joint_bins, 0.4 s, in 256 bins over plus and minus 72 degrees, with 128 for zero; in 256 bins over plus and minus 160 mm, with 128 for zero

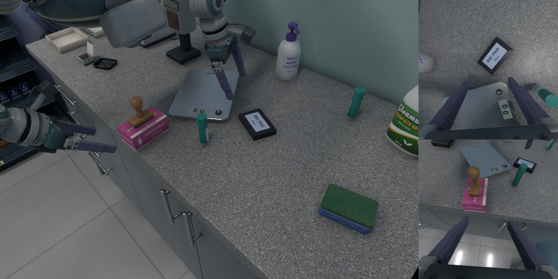R joints 39 99 -92 127 132 -28 76, 159 -204 114, 10 69 -72, 99 -15 0, 80. L joints 95 24 -116 111 -106 79 98, 326 130 132, 18 23 -96, 16 -97 -21, 80. Torso joints 800. Camera 673 -436 569, -45 56 -69, 81 58 -6

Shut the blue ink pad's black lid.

done
